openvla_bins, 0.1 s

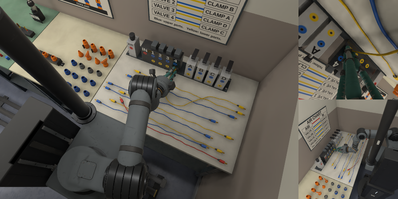R 134 -162 1086, 45 -58 68, -15 70 70, 15. Base. Camera 979, -5 -41 -91

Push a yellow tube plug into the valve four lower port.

128 128 128 128 128 128 0 128 128 128
